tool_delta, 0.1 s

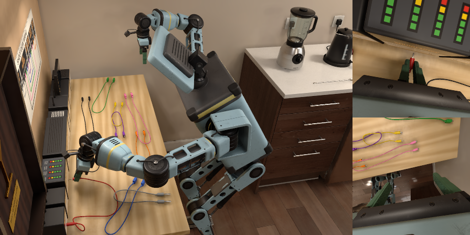R -144 899 1778, 0 100 0, -22 0 98, 110. L -379 1132 1070, -36 93 -8, -23 0 97, 11. Base. Camera 1184, 3 59 80, 100 -5 0

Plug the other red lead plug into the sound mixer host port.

R500500500 L505499503500500500489 B500500500
